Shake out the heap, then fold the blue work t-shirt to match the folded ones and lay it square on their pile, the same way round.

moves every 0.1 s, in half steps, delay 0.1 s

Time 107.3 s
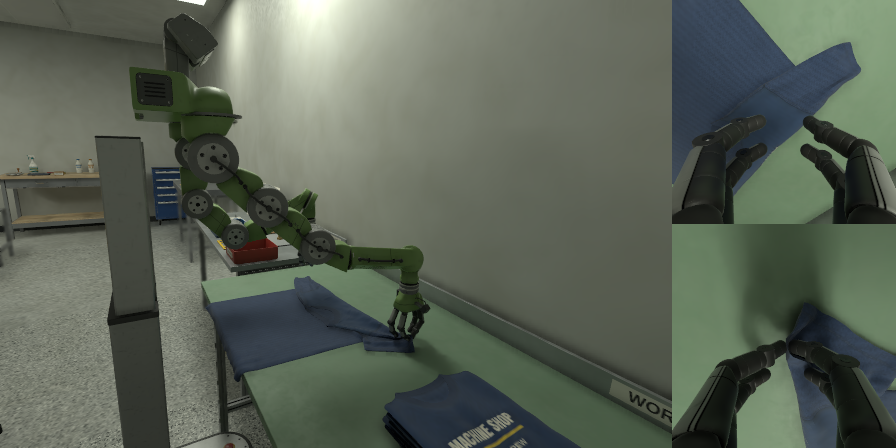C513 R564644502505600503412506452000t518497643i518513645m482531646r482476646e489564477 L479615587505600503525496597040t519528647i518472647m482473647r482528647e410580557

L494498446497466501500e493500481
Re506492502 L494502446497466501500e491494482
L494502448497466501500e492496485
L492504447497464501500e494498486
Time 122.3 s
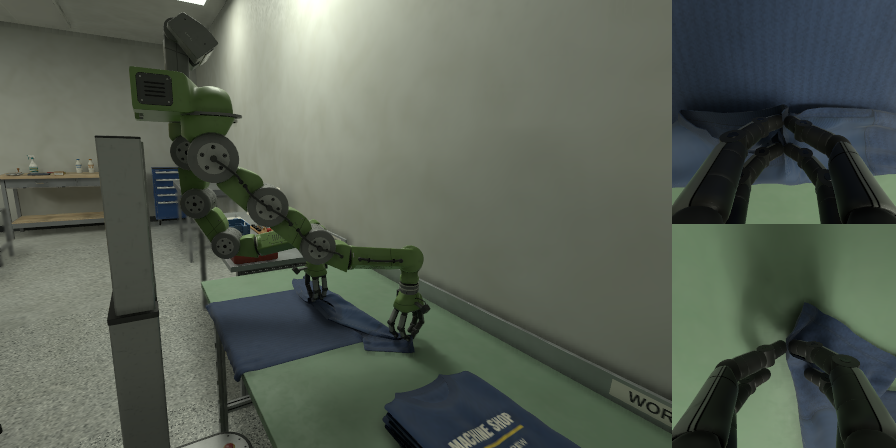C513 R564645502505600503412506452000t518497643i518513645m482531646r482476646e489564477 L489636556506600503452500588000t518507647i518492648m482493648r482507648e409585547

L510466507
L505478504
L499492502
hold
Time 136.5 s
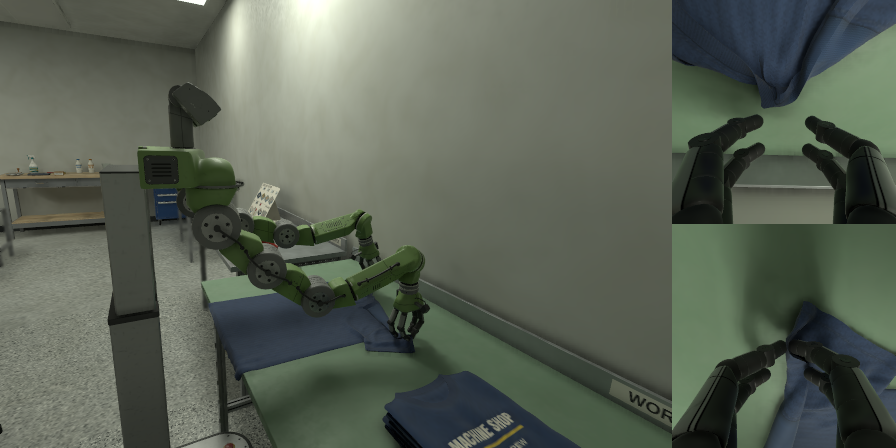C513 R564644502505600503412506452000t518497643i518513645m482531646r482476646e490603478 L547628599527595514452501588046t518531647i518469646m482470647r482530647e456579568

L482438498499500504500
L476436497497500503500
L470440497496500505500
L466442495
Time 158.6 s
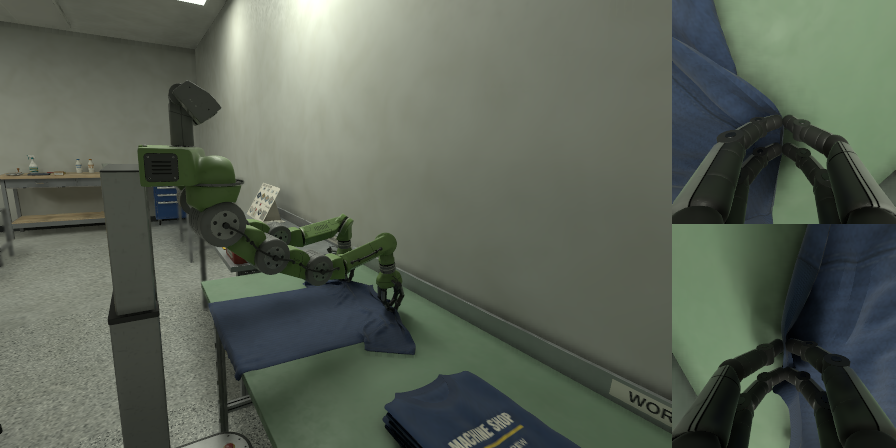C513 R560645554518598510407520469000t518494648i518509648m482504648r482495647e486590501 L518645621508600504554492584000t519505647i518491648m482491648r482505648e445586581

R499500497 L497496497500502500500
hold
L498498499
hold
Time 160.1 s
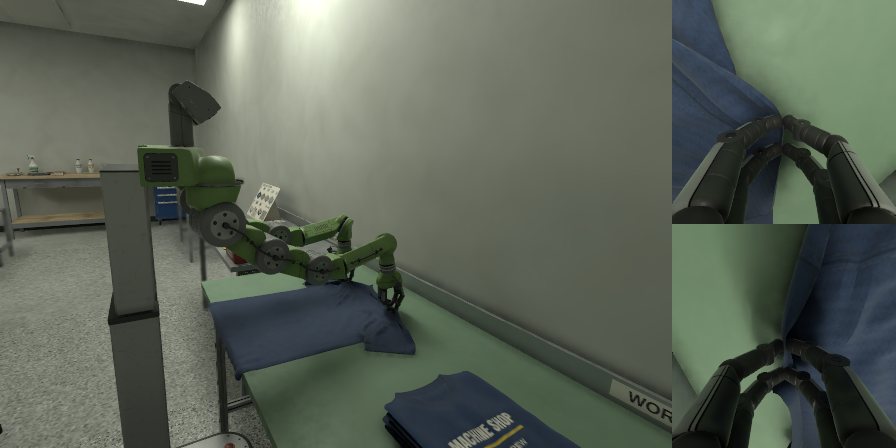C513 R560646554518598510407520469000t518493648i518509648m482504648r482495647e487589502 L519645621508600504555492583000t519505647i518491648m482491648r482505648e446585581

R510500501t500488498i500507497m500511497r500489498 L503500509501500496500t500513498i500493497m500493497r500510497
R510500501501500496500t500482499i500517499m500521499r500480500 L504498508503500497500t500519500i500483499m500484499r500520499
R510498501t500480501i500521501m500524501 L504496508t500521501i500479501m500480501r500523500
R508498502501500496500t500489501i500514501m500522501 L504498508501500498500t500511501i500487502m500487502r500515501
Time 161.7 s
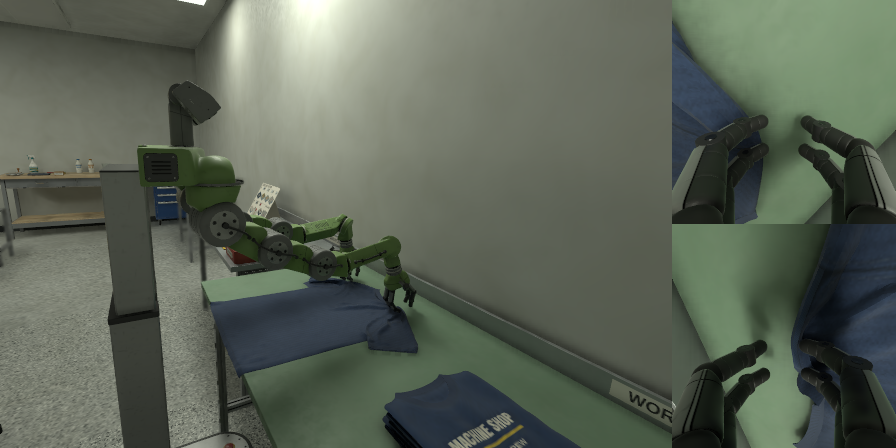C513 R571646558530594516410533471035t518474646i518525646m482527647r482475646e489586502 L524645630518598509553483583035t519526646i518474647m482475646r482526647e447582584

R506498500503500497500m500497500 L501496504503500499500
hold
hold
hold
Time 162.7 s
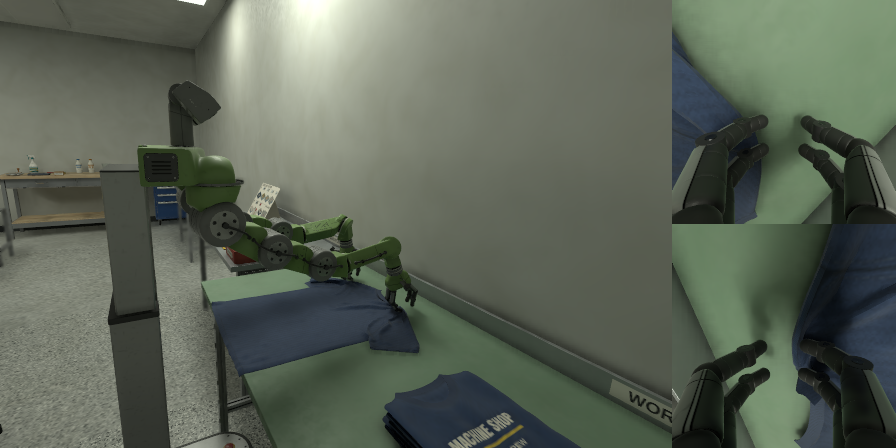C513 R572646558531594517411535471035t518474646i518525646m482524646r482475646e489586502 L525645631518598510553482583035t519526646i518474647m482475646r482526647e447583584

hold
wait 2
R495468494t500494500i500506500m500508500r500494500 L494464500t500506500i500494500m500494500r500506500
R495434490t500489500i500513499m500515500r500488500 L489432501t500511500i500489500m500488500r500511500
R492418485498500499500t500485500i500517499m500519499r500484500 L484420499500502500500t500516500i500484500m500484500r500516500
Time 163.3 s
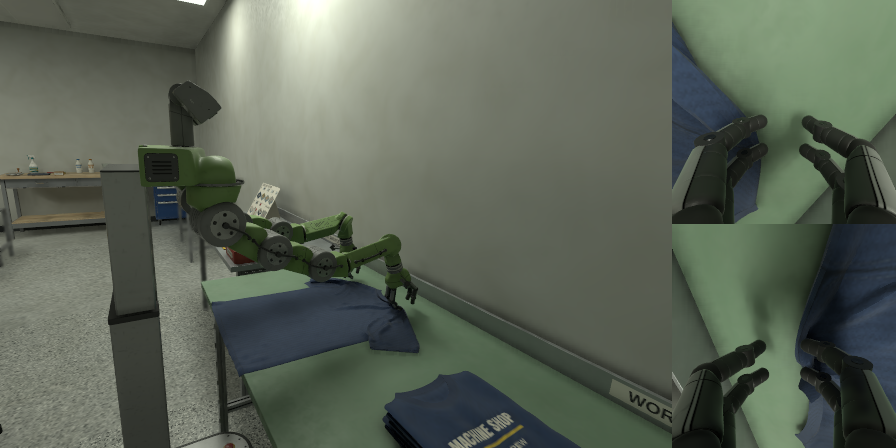C513 R572639557531594517411535471046t518469646i518531647m482532647r482470646e489587501 L524638631518598510553481583046t519531647i518470647m482470647r482531647e446582584

R490422480497498501500t500488500m500512499r500487500 L480422498500506500500m500487500
R489424476497496503500m500505500 L478424497502510501500
R486426470497494503500t500498500i500502500 L474428496502512501500m500497500
R484430464495494503500r500499500 L470432495502512501500
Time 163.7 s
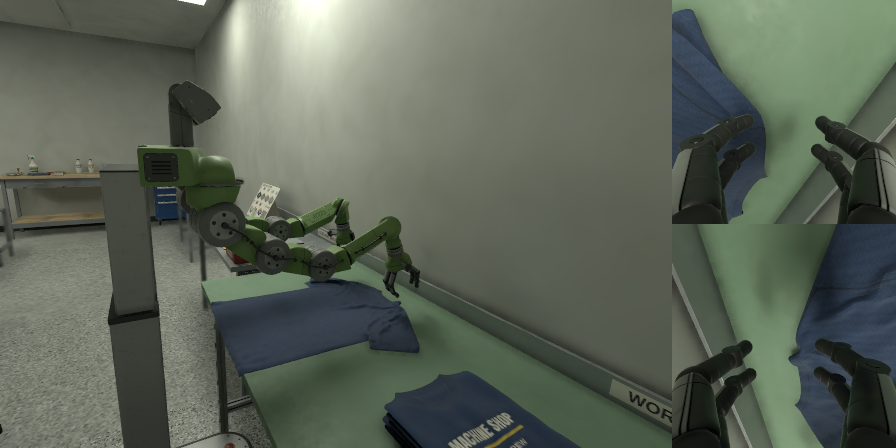C513 R569623552530594516411533468070t518457646i518543646m482543647r482457646e489586500 L520622631519598510558480579069t519543646i518458647m482457647r482542647e444581584

R482434457494496505500 L466436494504512501500
R480438452496496505500 L465438491504512501500
R476440448496494505500 L463442490502512501500
R475446446 L461446490502510501500
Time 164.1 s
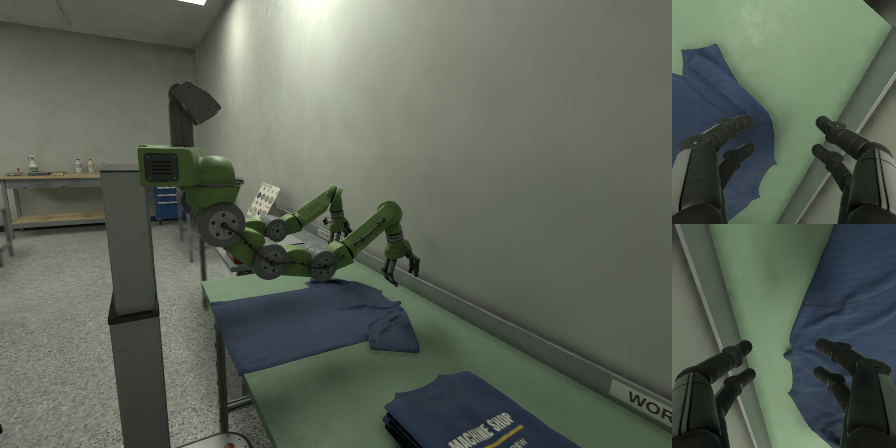C513 R565610543527595515412530464069t518457646i518543646m482543647r482457646e490584496 L513609630521597511565478573069t519543646i518458647m482457647r482542647e441580584

R474448443495496503500 L457450489501510503500
R473454441494494505500 L458454487501510503500
R471456438 L456458486502510501500
R470460436496496505500 L454464486504510501500
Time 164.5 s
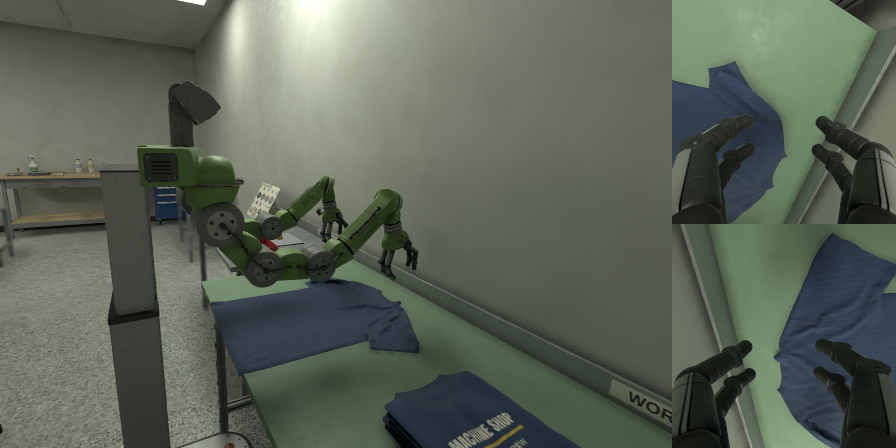C513 R560600530525596513412528461069t518457646i518543646m482543647r482457646e488583491 L504599627521597511570477568069t519543646i518458647m482457647r482542647e436577582

R469464433494496505500 L454466486504510501500
R469468432495496503500 L452468485501510503500
R470472436497496503500 L456474486499510502500
R482482459 L471484491
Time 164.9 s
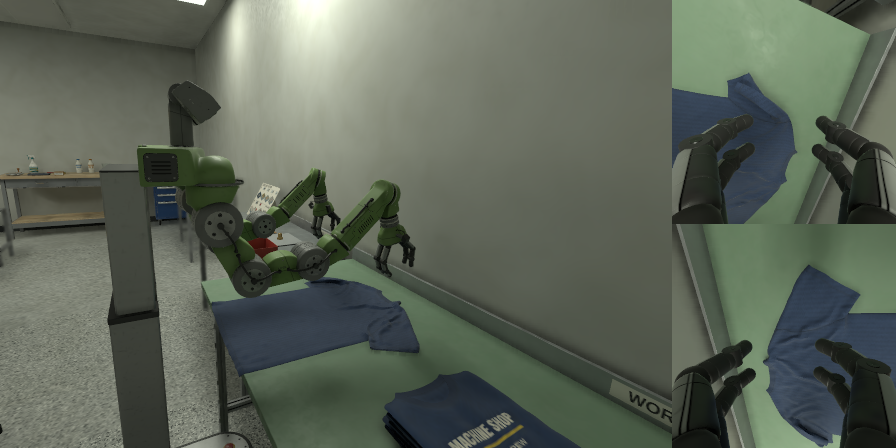C513 R554593517523597512413526457069t518457646i518543646m482543647r482457646e483577483 L495593624522597512575476562069t519543646i518458647m482457647r482542647e429575579

R493494483
hold
hold
hold
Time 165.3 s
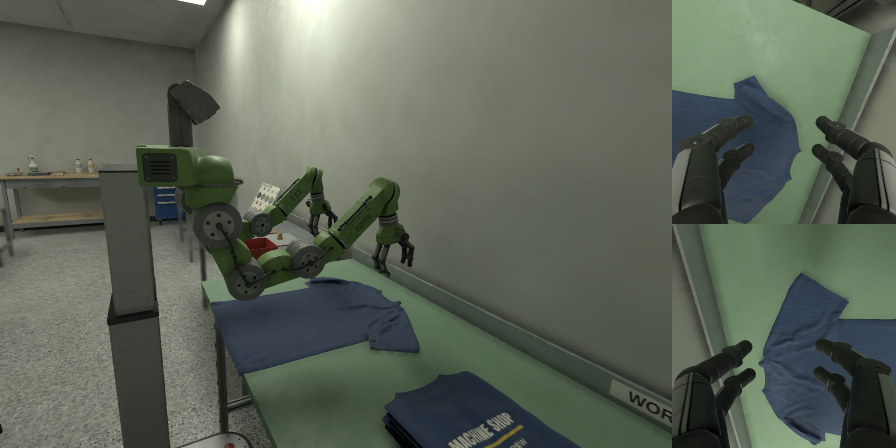C513 R553592515522597511413524457069t518457646i518543646m482543647r482457646e482576482 L494592624522597511575476561069t519543646i518458647m482457647r482542647e428574579

Re492482498 Le492484491
hold
hold
R501502498504514501500t500506500i500494500m500495500r500506500 L497502484500498500500t500494500i500505500m500506500r500495500
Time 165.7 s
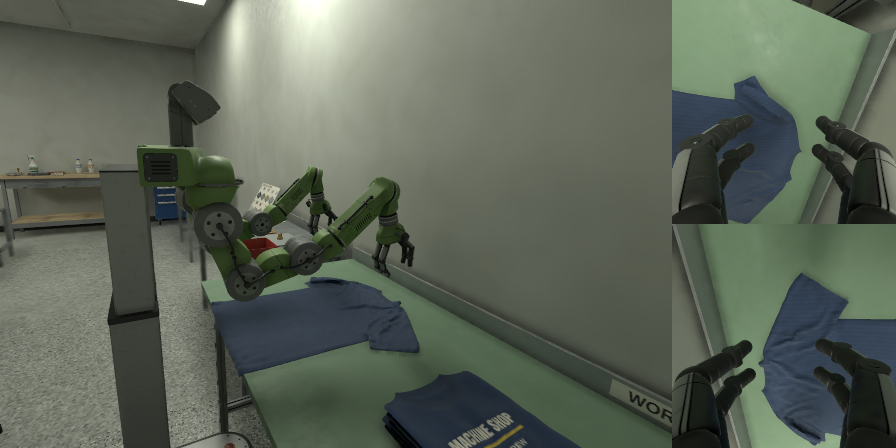C513 R553592514522597511413525457069t518457646i518543646m482543647r482457646e480574481 L493592624521597511575476561069t519543646i518458647m482457647r482542647e428573579

R503504497505530504500t500511500i500489500m500489500r500511500 L495508469500496500500t500489500i500511500m500511500r500489500
R504504495507536504500t500512500i500488500m500488500r500512500 L493510462498494499500t500488500i500512500m500512500r500488500
R502504494508538502500t500503500i500497500m500497500r500502500 L491508462498494499500t500497499i500505499m500505499r500495499
R500504494508538502500t500510498i500485497m500485497r500515497 L489508463498494499500t500485496i500522494m500523494r500478494
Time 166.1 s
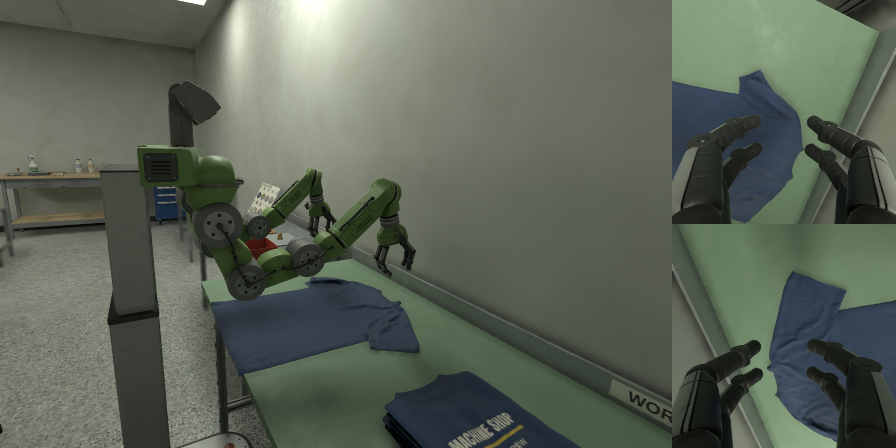C513 R554593514522597511405524481048t518468647i518532646m482533647r482467647e482576481 L492594617521597511573476564047t519532646i518468647m482468646r482532647e425576574

R500504494508536502500t500502500i500498500m500497500r500502500 L489510463498494499500t500496500i500504500m500504500r500496500
R502504492508536502500t500507499i500491499m500490498r500509499 L491510463498494499500t500489498i500515496m500515496r500484496
R504506493510536503500t500518495i500476492m500475491r500524492 L492510464498496499500t500504502i500493502m500493502r500507502
R504506493509536505500t500499501i500501501m500502501r500499501 L491512462498496499500m500493502
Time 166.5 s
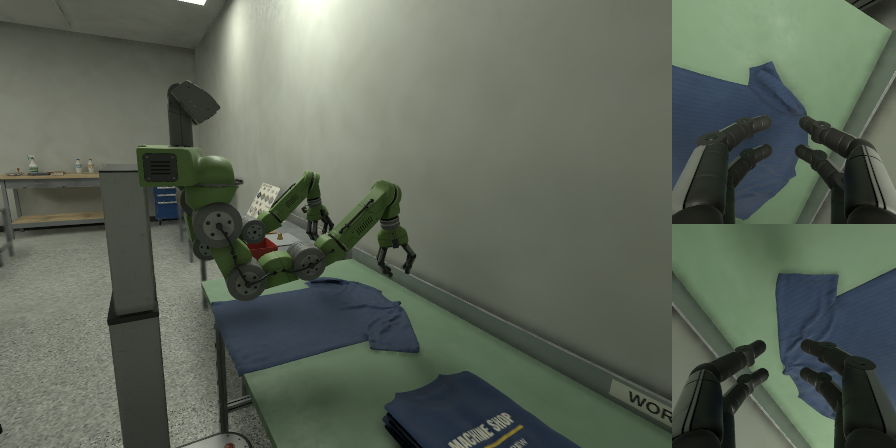C513 R555595513523597510403522510024t518479645i518519644m482519644r482481644e483578481 L491596609522597511570476567026t519522645i518481644m482481644r482519644e422580569

R502506494507536504500 L491512462498494499500
R500506494508536502500i500514504r500486504 L491512462498494499500
R501504492508536502500m500506501 L489510463498494499500
R501506492507536504500 L489512463498494499500
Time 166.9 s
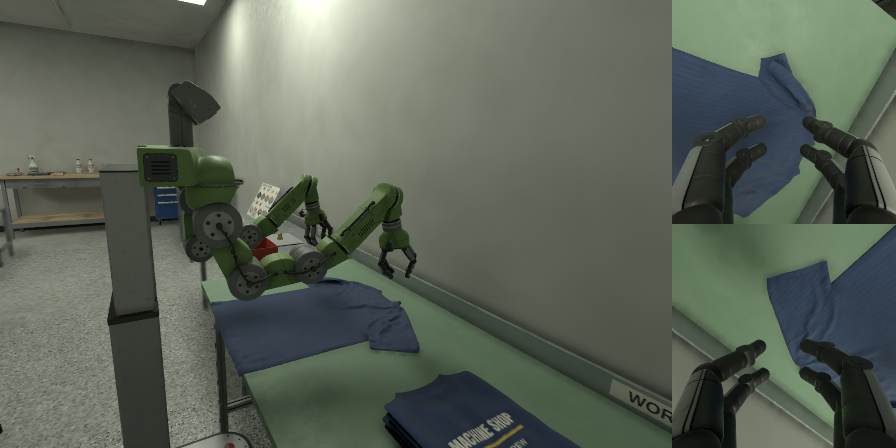C513 R556596511523597510409518537038t518472647i518527646m482527647r482473647e484580481 L489599601522597511567477571039t519528646i518472646m482472646r482528646e419583565

R501506492508536502500 L491512463498494499500
R502506492508536502500 L491514462498496499500
R502506492507536504500 L491512462498496499500
R501506492507536504500 L491512462498494499500
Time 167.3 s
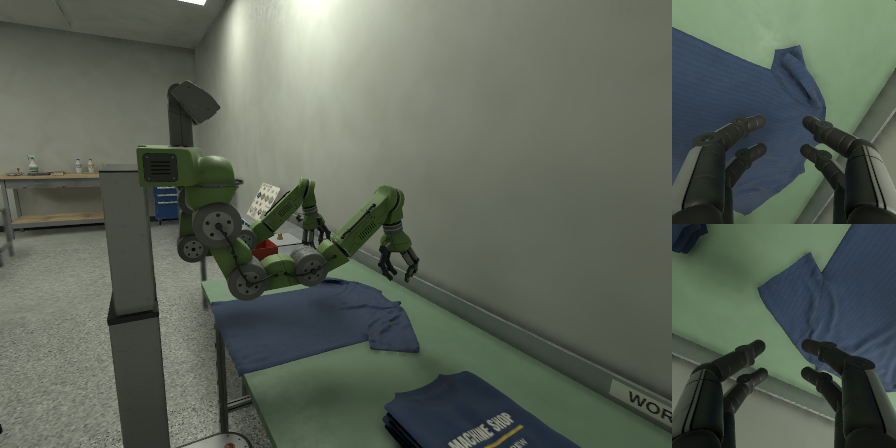C513 R557598510522597509422512561039t518472647i518527646m482528647r482473647e484581481 L488602593522597511564477573040t519528646i518472646m482472646r482528646e416586560

R501506490508536502500 L489512463498494499500
R501506490508536502500 L489514461497496501500
R501506490508536502500 L489514461496496501500
R501506490508536502500 L489514461496494499500
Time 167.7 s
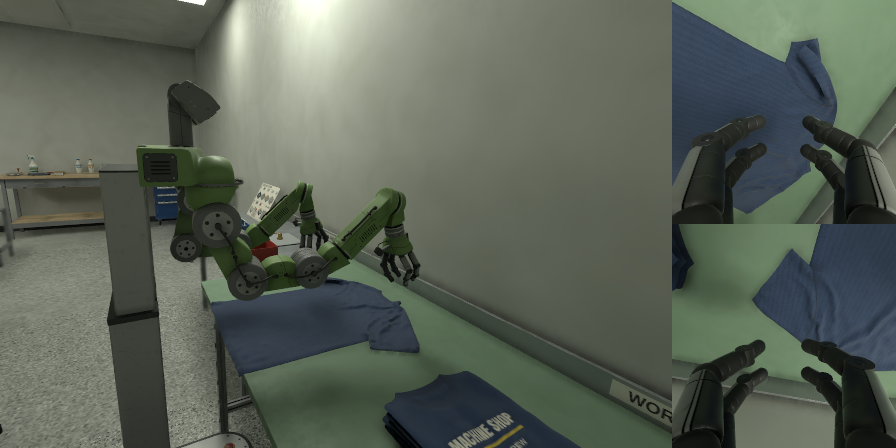C513 R558600508522597508442507581039t518472647i518527646m482528647r482472647e485583480 L486605584522597510561478576040t519528646i518472646m482472646r482528646e413589556

R501506492508536502500 L489514461498494499500
R501508492508536502500 L489514461498496499500e482504484
R501506490508536501500 L489514461498496499500
R500506487508536501500 L489516461498496499500
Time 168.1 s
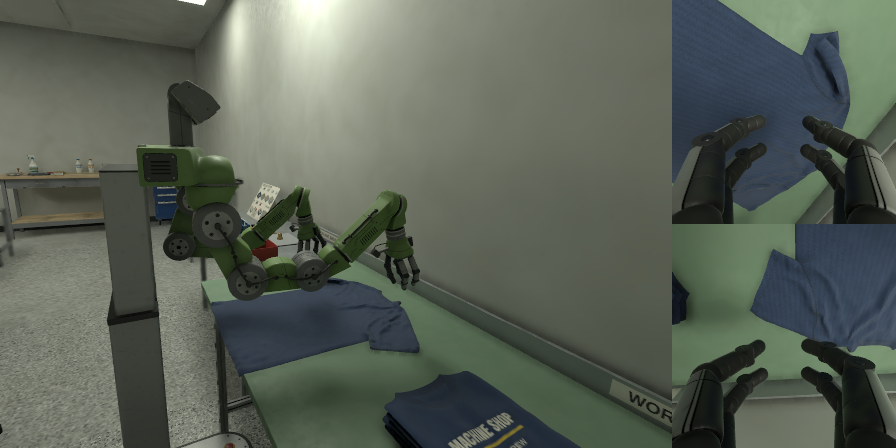C513 R559602506523597508466501594039t518472647i518527646m482528647r482472647e485585479 L484608576522597510557478579040t519528646i518472646m482472646r482528646e408591553

R500508487508536502500 L489514461496496499500
R502508488508536502500 L489514461496494499500
R502508488508536502500 L489518461
R500508487508536502500 L490518459498496499500
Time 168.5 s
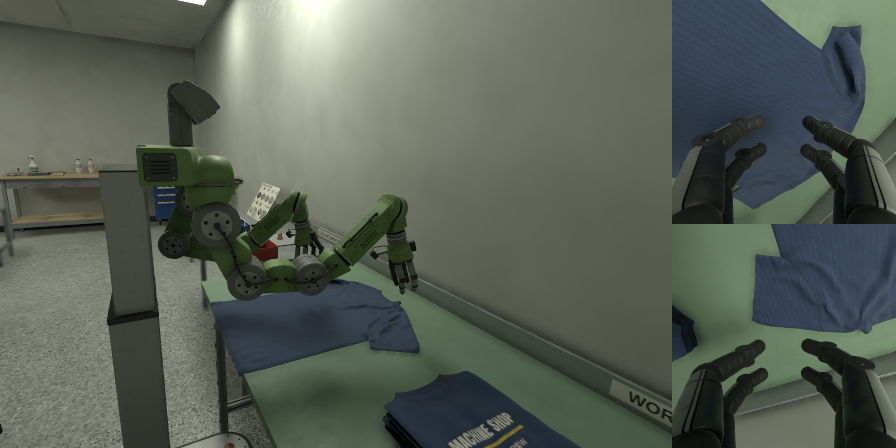C513 R559604503523597507493494600039t518472647i518527646m482528647r482472647e485587478 L482612567523597509554479581040t519528646i518472646m482472646r482528646e405595550

R500508487508536502500 L490516459498494499500
R500506485508538502500 L489516461496494499500
R500508485508538502500 L487518460
R500510485508536501500 L487518460498496499500
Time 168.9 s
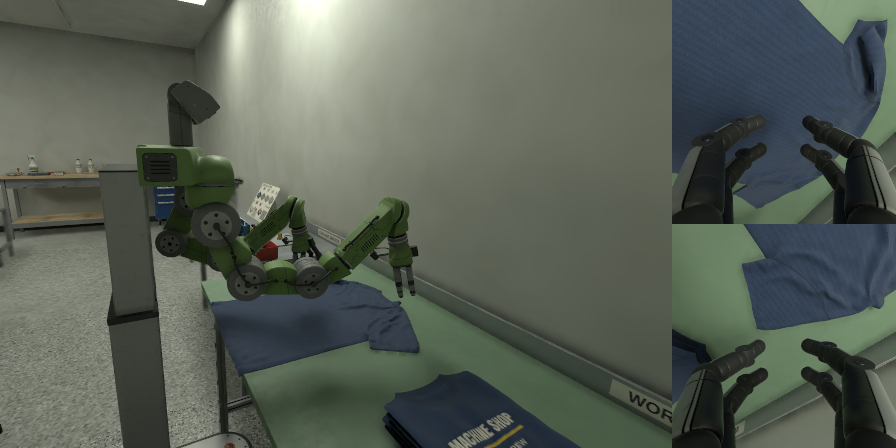C513 R560606500523597506521489597039t518472647i518527646m482528647r482472647e485589477 L480616559523597509551480584040t519528646i518472646m482472646r482528646e402599547

R500508485508536501500 L488518458498494499500
R500508485508536502500 L490516459
R500508485508536502500 L490518459496496501500
R500508485508536502500 L487518460496494501500
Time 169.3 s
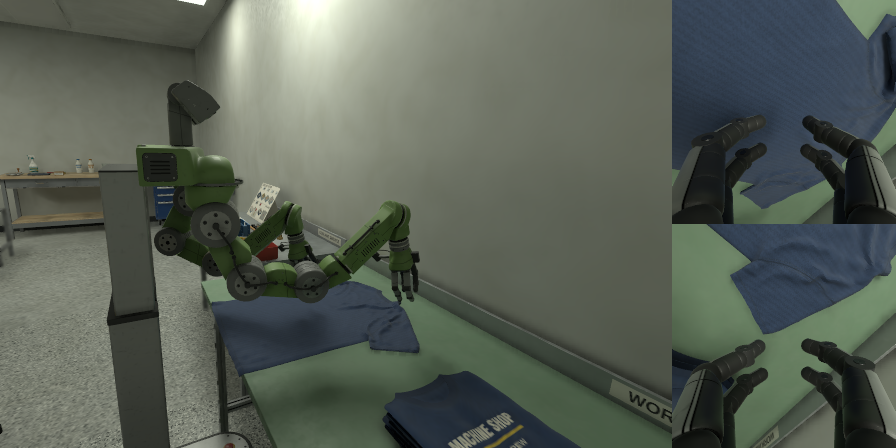C513 R561608497524597506547483587039t518472647i518527646m482528647r482472647e486592475 L478620549523597508548481586040t519528646i518472646m482472646r482528646e400602545

R500508485506534502500 L489516463498496499500
R499504491504520501500 L493510477
L496504492
hold
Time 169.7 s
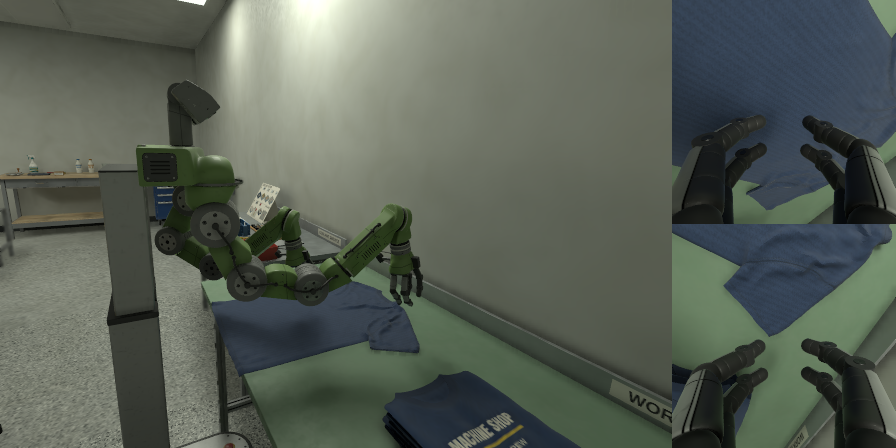C513 R561609495523597505560481578039t518472647i518527646m482528647r482472647e486593474 L477622544523597508546482587040t519528646i518472646m482472646r482528646e399605544

hold
hold
hold
R497496501
R497496503 L499498502
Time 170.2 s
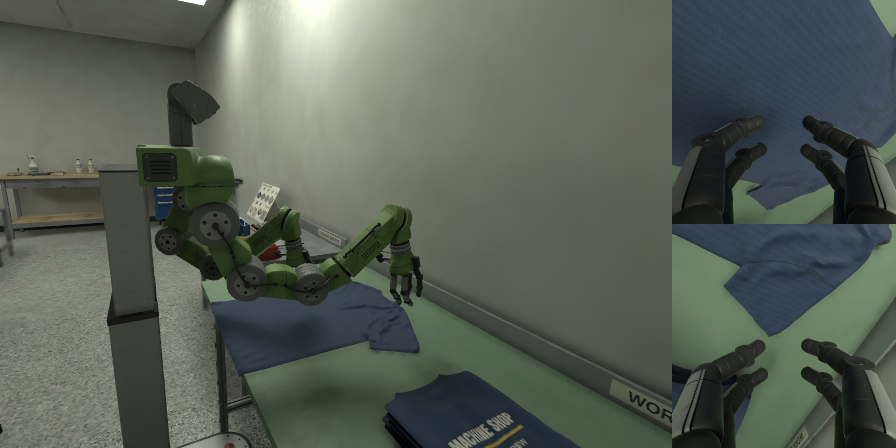C513 R561609495523597505560482578039t518472647i518527646m482528647r482472647e486593475 L477623544523597508547482587040t519528646i518472646m482472646r482528646e399605544

hold
L497500501
hold
hold
B499500502
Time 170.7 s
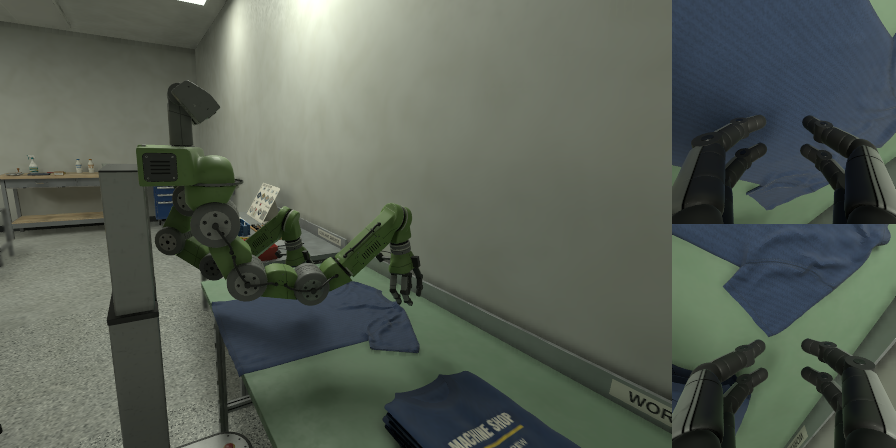C513 R561609495523597505560482578039t518472647i518527646m482528647r482472647e486593475 L477623545523597508547482587040t519528646i518472646m482472646r482528646e399605544

B498499509
B496497519
B494495529
B493494538
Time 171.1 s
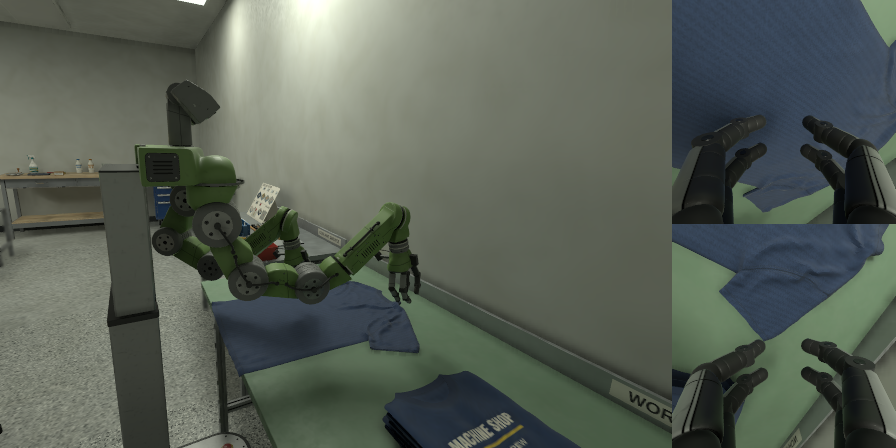C513 R560609503523597506556482581039t518472647i518527646m482528647r482472647e486593478 L474623548522597509542482589040t519528646i518472646m482472646r482528646e395605543

B491493546
B490492554
B488491561
B487490567
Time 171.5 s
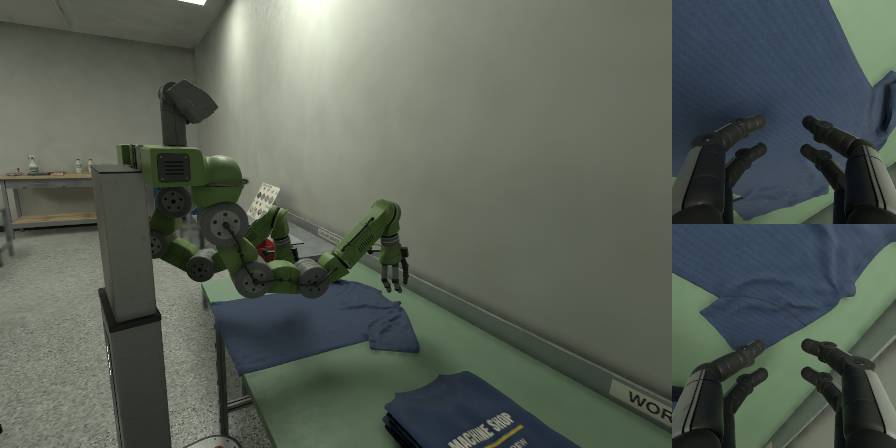C513 R554609525522597510542482589039t518472647i518527646m482528647r482472647e485593489 L462623555521597512527482595040t519528646i518472646m482472646r482528646e385605538

B486489572
B486488577
B486487579
B485487580
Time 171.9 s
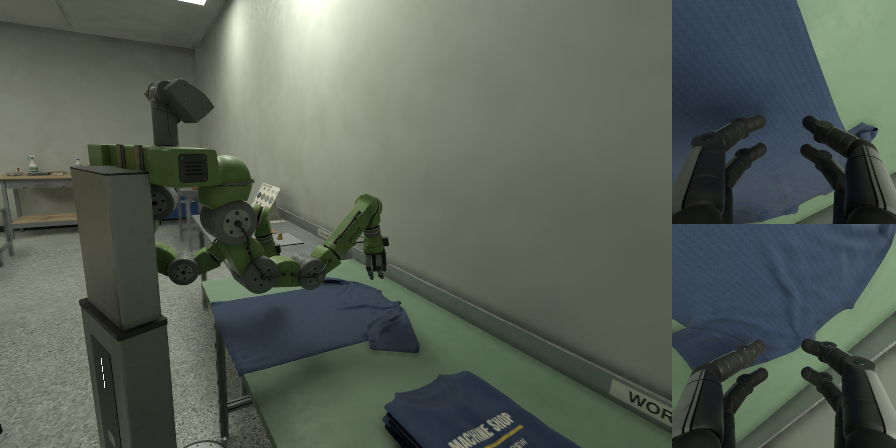C513 R539609554519597514521482596039t518472647i518527646m482528647r482472647e480593503 L443623563518597517505482598040t519528646i518472646m482472646r482528646e372605529

B485487581
B485488580
B485488578
B486488574
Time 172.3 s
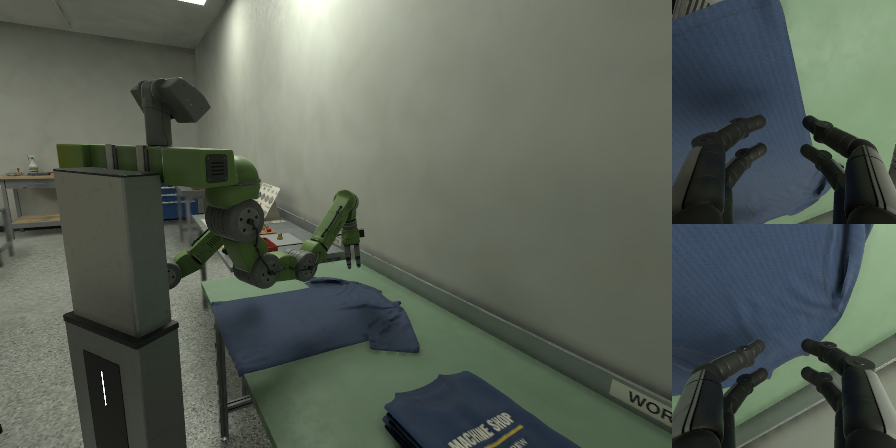C513 R517609581515597519497482598039t518472647i518527646m482528647r482472647e472593517 L421623566513597520481482597040t519528646i518472646m482472646r482528646e361605516

B487489569
B488490564
B489491558
B491492550
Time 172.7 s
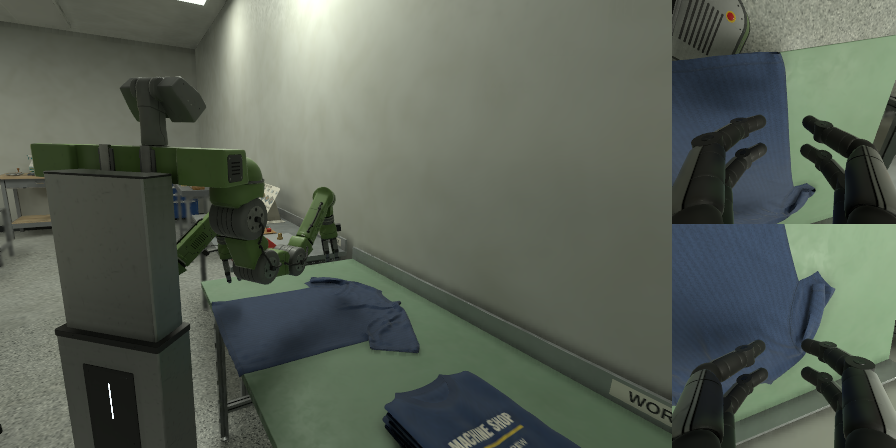C513 R495609598511597521478482596039t518472647i518527646m482528647r482472647e463593527 L404623565509597523463482591040t519528646i518472646m482472646r482528646e354605504

B492494541
B494496532
B496497523
B497498513
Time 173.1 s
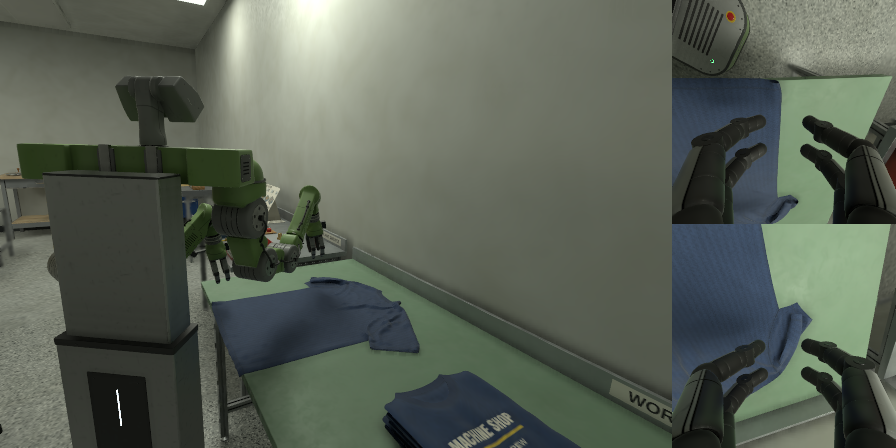C513 R482609605509597522468482593039t518472647i518527646m482528647r482472647e458593531 L395623563506597523454482587040t519528646i518472646m482472646r482528646e352605497

R499500497500502500500
hold
R499498497 L499498497
hold
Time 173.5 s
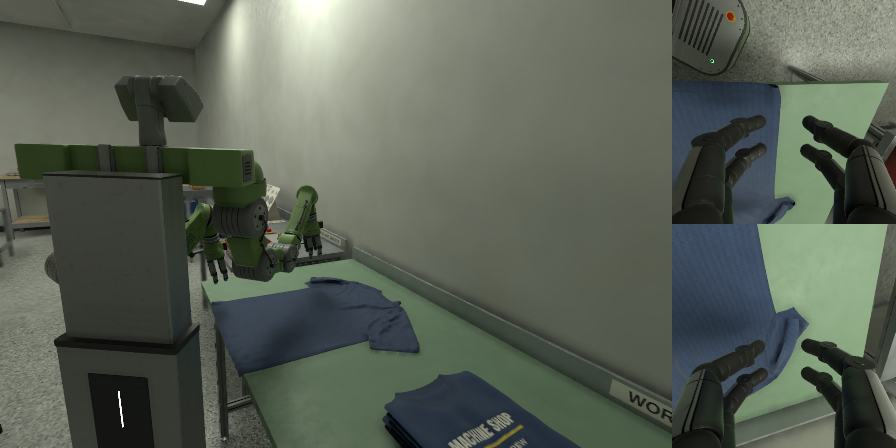C513 R481609605509597522468482593039t518472647i518527646m482528647r482472647e457593531 L394623562506597523453482586040t519528646i518472646m482472646r482528646e352605496

hold
R502512507497502501500t500502500i500499500m500498500r500502500 L499504497497500501500t500499500i500501500m500501500r500499500
R505526516493506502500 L501510498493500502500t500497499i500503499m500504499r500496499
R509532519492506504500t500511497i500485496m500485496r500515496 L500512500491498501500t500487496i500518495m500519494r500482495
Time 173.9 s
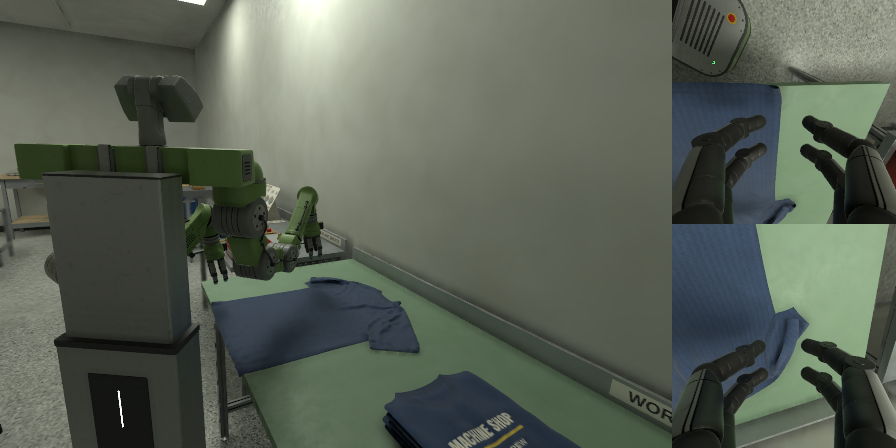C513 R482612607508598519470484594037t518474647i518527646m482527647r482474647e458593533 L394624562505598521453484587038t519527646i518473646m482473646r482527646e352604497

R509532519492506504500t500503500i500498500m500498500r500502500 L499514502491498501500t500498500i500503500m500502500r500498500
R507532517492506504500t500505499i500493499m500493499r500507499 L500518500491500501500t500492498i500512497m500512497r500488497
R505532516492506504500t500498501i500504502m500504502r500496502 L501518498491500501500t500505502i500493503m500493503r500507503e502490507
R506532514494508505500 L498520499491500503500r500506502e503488505
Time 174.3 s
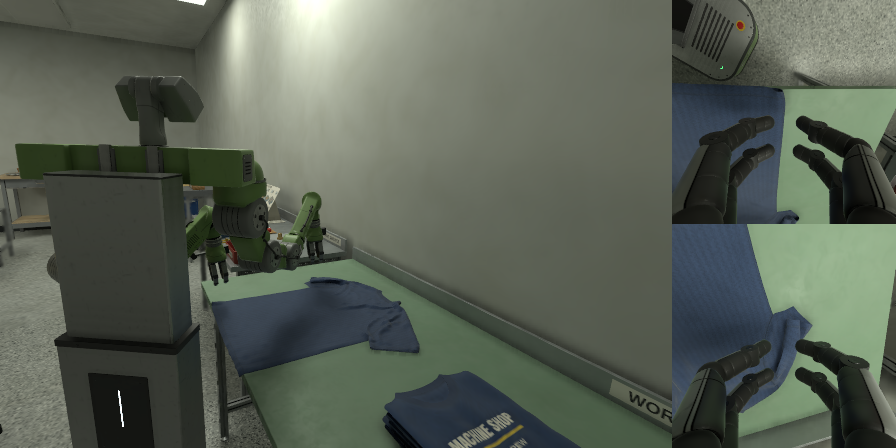C513 R484620612506599512475489596024t518479646i518520646m482520646r482481646e460593538 L395628562504599514453489587020t519519645i518483644m482484644r482517644e353603498

R505534512494508505500i500503501m500503501 L498522499491498503500e504494508
R505536512492506504500 L498522499491498501500e504498508
R505534512492506504500e505496512 L500524500491500501500i500499500e504498508
R503534509492506504500t500499500 L500526500491500501500m500499500
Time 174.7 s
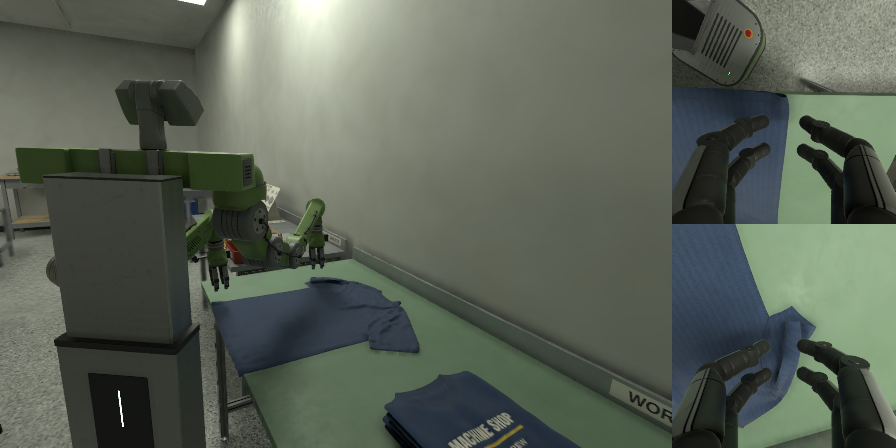C513 R486628615503600506481494598029t518478646i518523647m482523647r482477647e462592542 L395633562502600507452495588033t519524646i518476647m482476647r482524646e353601500

R502536507492506504500e504490508 L498526499493498502500e504498508
R503536505493506502500 L498528499493498502500
R503536503495506503500 L499530497493500502500e502496507
R501536503497504501500e503494505 L499532497496500501500e499500502
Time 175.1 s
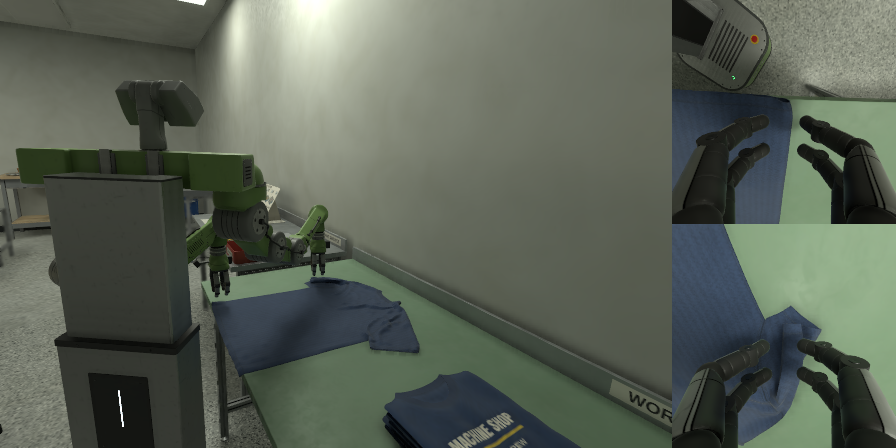C513 R486637616500600500485500599030t518477646i518523647m482523647r482477647e463590544 L395640562500600501452499587033t519524646i518476647m482476647r482524646e354601501

R502538501 L499534497
R500538500 L498536499
R500534500e500494500 L496534499
R498520499e499492502 L498520499
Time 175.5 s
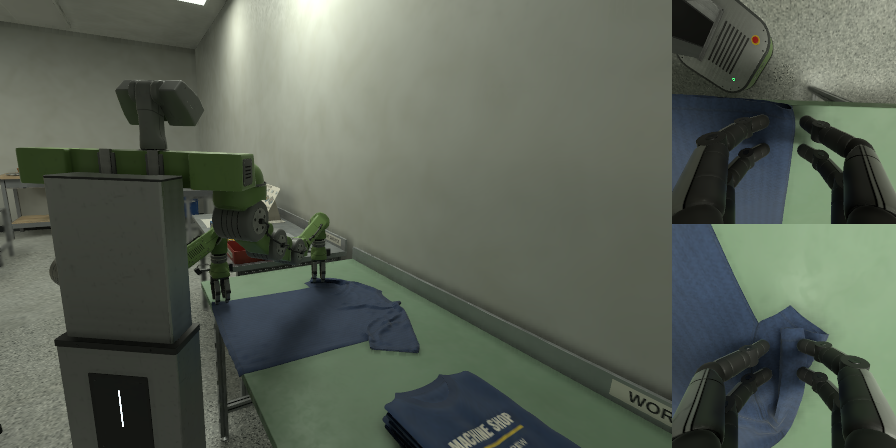C513 R487645617500600500486500599030t518477646i518523647m482523647r482477647e463590544 L395647563500600500451500587033t519524646i518476647m482476647r482524646e353604500

Re499496502 L499508497
hold
hold
hold
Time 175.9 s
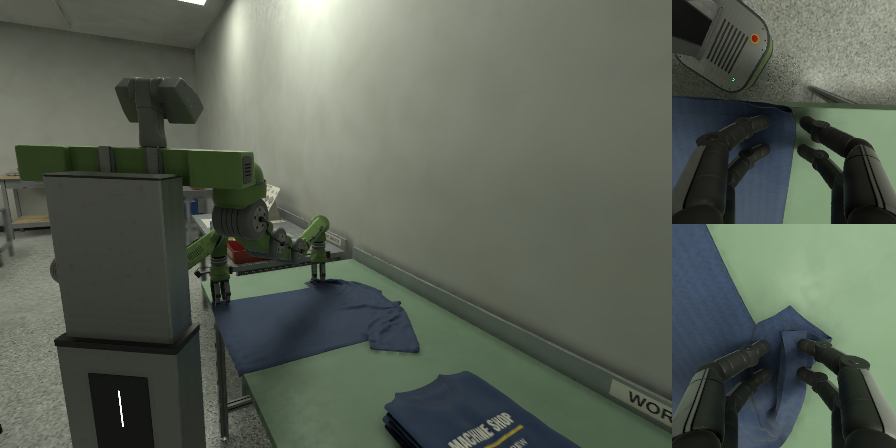C513 R487646617500600500486500599030t518477646i518523647m482523647r482477647e463589544 L395648563500600500451500587032t519524646i518476646m482476646r482524646e353605500

R499498497t500503500i500497500m500496500r500504500 L499502496t500497500i500502500m500502500r500497500
Rt500504500i500495500m500495500r500505500 L501504492t500496500i500504500m500504500r500495500
Rt500504500m500495500r500505500 L501504492t500496500
Rt500504500i500495500m500495500r500505500 L501504492t500496500i500503501m500503501r500495500
Rt500504500i500495500m500495500r500505500 L501504492t500496500i500503501m500503501r500495500
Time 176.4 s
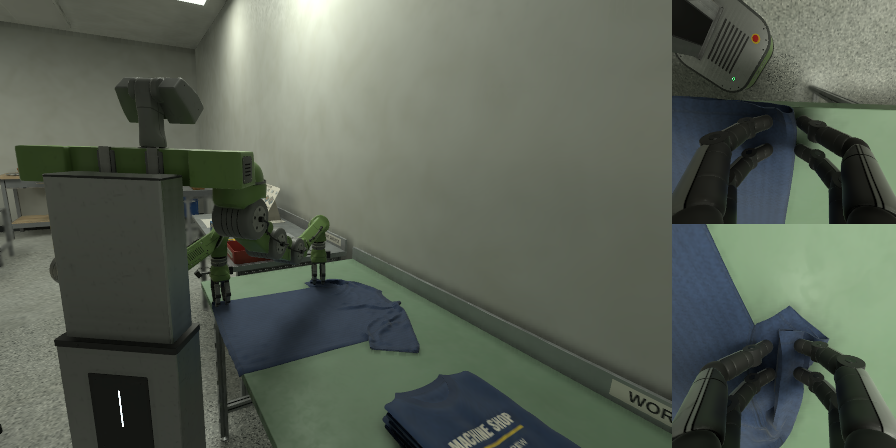C513 R487646617500600500486500599020t518482646i518518647m482517647r482483647e463590544 L396648561500600500451500587023t519520646i518481646m482481646r482519646e353605500

Rt500504500i500495500m500494500r500505500 L501504492t500496500i500503501m500503501
Rt500504500i500495500m500494500r500506500 L501504492t500496500i500503501m500503501r500495500
Rt500504500i500495500m500494500r500506500 L501504492t500496500i500504500m500504500r500495500
Rt500504500i500495500m500494500r500506500 L501504492t500496500i500504500m500504500r500495500
